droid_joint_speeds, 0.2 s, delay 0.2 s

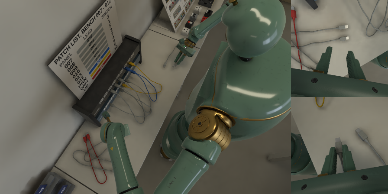R joints 33 80 -75 122 95 -26 -41, 309 -245 61, 21 62 -75, 94 -34 -1, 14. L joints 46 82 -53 125 103 -84 21, 377 342 175, 17 -16 -97, -71 -70 0, 33. Torso joints 374. Base. Camera 165 437 998, 21 -35 -91, -88 -47 -2

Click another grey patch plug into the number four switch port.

[-0.38, -0.31, 0.46, 0.44, -1.50, -0.90, 2.43, 1.00, 0.00, 0.00, 0.00, 0.00, 0.00, 0.00, -0.01, 0.70, 0.000, 0.000, 0.000, 0.00]
